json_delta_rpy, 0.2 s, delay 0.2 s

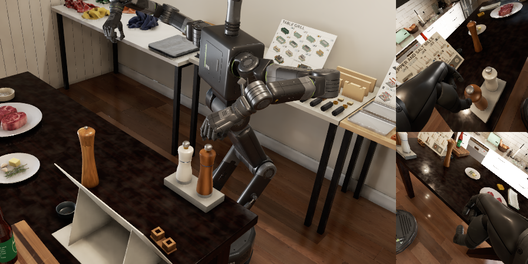R 371 -399 302, -16 19 -97, 76 64 0, 15, tips 17 26 107, 18 68 107, 6 44 74, -10 40 66, -21 39 60. L 311 484 278, 0 -24 -97, -98 21 -5, 28, tips 15 -17 125, 15 -76 126, 6 -43 74, -10 -40 66, -21 -39 59. Base. Camera 941 1566 1056, -40 -76 -52, -90 43 7

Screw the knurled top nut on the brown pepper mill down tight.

{"right": {"position": {"x": -0.3, "y": -0.1, "z": 0.0}}, "left": {"position": {"x": -1.0, "y": 1.5, "z": -1.2}, "rotation": {"roll": -2.1, "pitch": 1.0, "yaw": 7.8}, "grip": 0.28}}
